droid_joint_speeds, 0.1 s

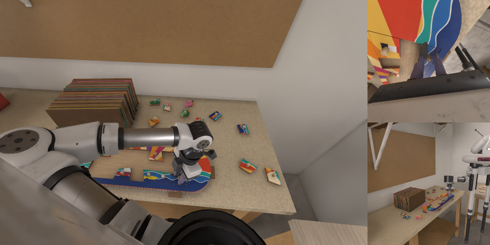R joints -93 100 100 144 89 93 -12, 454 151 39, -23 19 -96, -63 -78 -1, 24. Torso joints 683. Base. Head 25 47. Camera 242 34 594, 62 29 -73, 42 -91 0

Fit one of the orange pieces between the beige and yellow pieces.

[-0.04, 0.07, -0.16, 0.02, -0.16, 0.04, 0.03, 0.71, 0.000, 0.000, 0.000, 0.00, 0.00, 0.00]
